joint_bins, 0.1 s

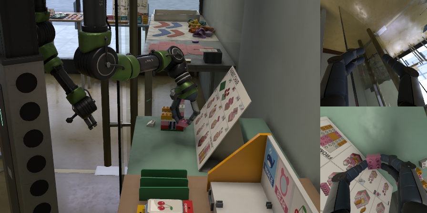R joints -12 -9 96 -40 -84 -94, 413 -226 874, -1 -1 -100, -32 95 -1, 25, tips 0 -20 144, 12 22 146, -12 22 146. L joints -56 -14 54 -44 -100 1, 242 270 724, 43 46 -78, -19 89 42, 41, tips 0 29 145, 12 -28 147, -12 -28 147. Torso joints 785. Base. Camera -406 -1196 1436, 54 75 -37, 81 -58 2

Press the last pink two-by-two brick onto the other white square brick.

121 136 125 132 131 115 20 128 128 128 128 128 128 128 128 128 128 128 128 128 128 128 83 128 128 128 128 128 128 128 128 128 128 128 128 128
